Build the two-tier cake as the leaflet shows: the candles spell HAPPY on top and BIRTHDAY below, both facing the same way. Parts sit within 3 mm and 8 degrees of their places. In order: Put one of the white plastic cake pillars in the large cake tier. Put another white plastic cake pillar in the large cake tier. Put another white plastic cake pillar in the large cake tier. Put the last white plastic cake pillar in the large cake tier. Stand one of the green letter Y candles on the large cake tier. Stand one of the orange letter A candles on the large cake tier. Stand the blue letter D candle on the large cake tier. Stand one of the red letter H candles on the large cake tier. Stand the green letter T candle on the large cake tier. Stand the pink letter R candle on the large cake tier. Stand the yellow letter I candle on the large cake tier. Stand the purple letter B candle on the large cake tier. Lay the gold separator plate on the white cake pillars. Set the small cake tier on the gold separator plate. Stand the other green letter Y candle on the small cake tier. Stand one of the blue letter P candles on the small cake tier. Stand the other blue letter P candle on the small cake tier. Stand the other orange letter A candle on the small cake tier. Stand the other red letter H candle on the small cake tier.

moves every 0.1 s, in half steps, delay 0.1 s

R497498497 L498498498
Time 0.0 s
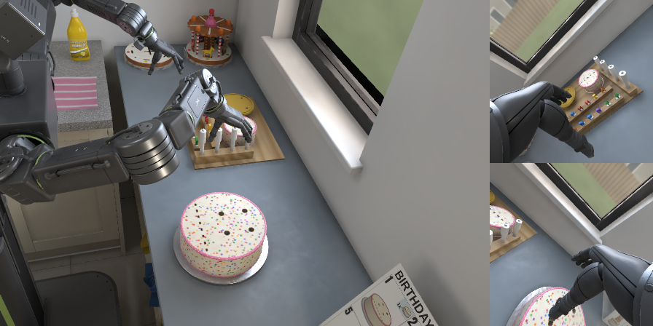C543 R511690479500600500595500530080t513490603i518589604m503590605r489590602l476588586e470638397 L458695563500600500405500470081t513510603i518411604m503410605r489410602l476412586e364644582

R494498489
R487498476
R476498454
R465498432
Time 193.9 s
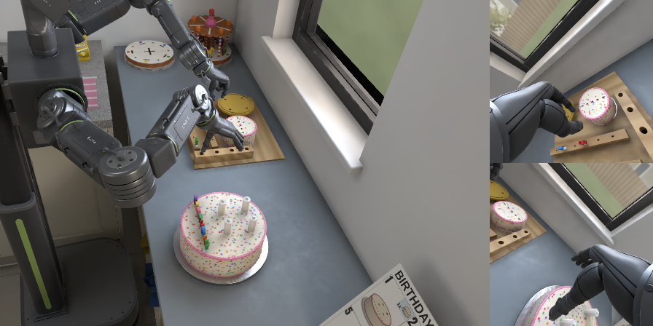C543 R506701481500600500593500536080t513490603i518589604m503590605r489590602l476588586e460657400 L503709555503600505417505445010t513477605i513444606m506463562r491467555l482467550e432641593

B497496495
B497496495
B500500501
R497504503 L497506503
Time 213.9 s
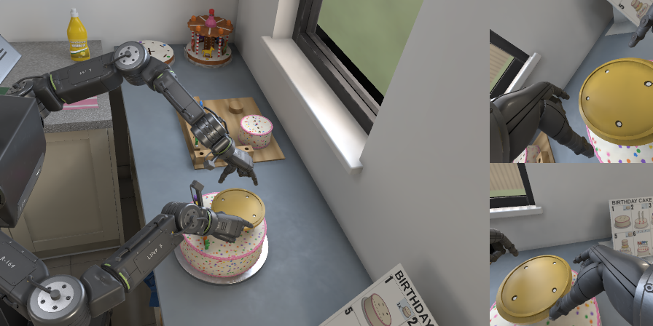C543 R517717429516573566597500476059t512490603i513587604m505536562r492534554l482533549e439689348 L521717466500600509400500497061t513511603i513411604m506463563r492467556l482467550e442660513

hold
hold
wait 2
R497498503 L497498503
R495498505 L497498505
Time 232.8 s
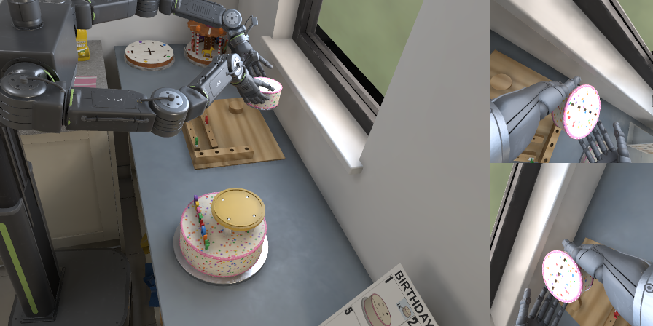C543 R534693557531528591548578460016t558574572i526599598m505606603r484600599l464584585e469663462 L534693572524527407448422465016t558426573i526401598m505395603r483401599l463415585e434652601

B496492492
Rr499499500 B496491492
Rm501487506 B496491491
Rr500498500 B496491491
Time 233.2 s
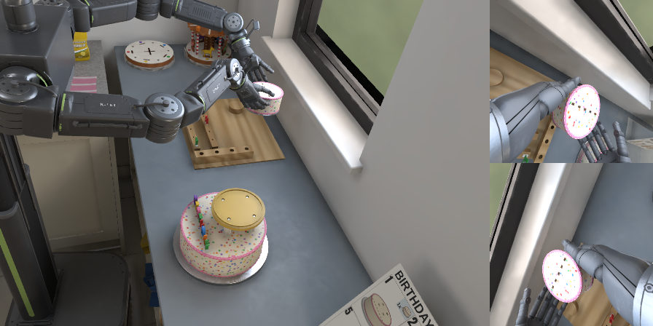C543 R534693548533528590547578459016t558574572i526599598m504606603r483600599l464584585e467663455 L534693563521527406448422466016t558426573i526401598m505395603r483401599l463415585e436653595

Lm501513505 B495491491
B495492492
Lm501513506 B496493492
B497493493
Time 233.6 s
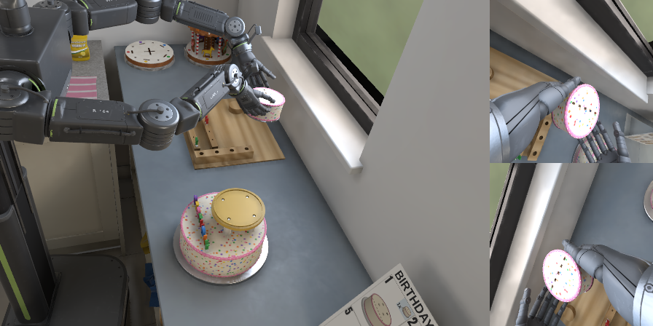C543 R534693540536528589546578457016t558574572i526599598m505607603r484599598l464584585e464663449 L534693555519527406447422467016t558426573i526401598m505394603r483401599l463415585e437653589

Rm501486505r500499501 Lm501513506 B497494494
B498495495
Lm501513505 B498496496
hold
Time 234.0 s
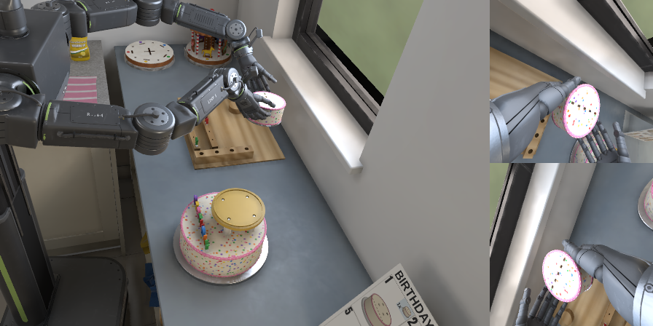C543 R534693535537528589545578457016t558574572i526599598m505605604r484599599l464584585e463663445 L535693550517527405446422468017t558426573i526401598m505393603r483401599l463415585e438653586

hold
B500499499
Rr500501500 Lm500514505 B499498498
B498496497
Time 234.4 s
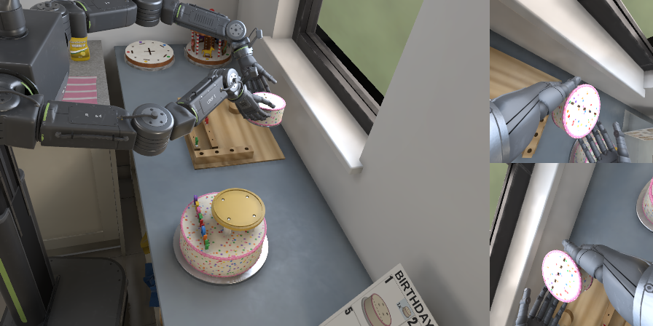C543 R534694535538528588545578456016t558574572i526599598m505605604r484599599l464584585e463663444 L535693550517527405446422468017t558426573i526401598m505393603r483401599l463415585e438653585

B497495495
Rm500487504 Lm501514505 B497494493
B497493493
Lm501514505 B496492492
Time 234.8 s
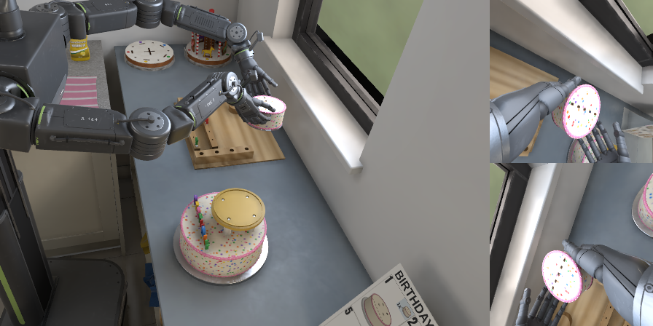C543 R534693528539528588544578456016t558574572i526599598m505605603r484600599l464584585e461663440 L535693543515527405445422469016t558426573i526401598m505394604r483401599l463415585e439652581

Rm500487505 B495491492
B495491491
B496491491
B496491491
